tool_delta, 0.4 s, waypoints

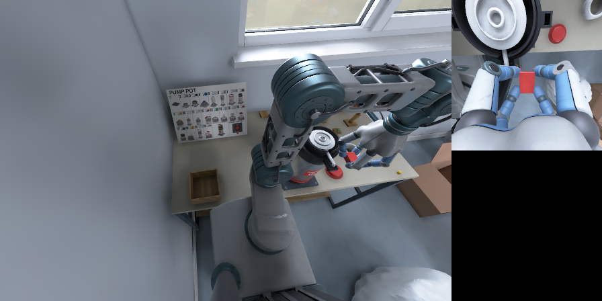R 427 464 266, 1 100 0, 78 -1 -63, 41, tips 0 -29 157, 31 0 157, 0 31 157, -30 0 157. Base. Camera 786, 0 84 54, 100 0 0

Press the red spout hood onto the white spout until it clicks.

R477461498501498497485t500519491i471500486m500471485r528500486 B500500500
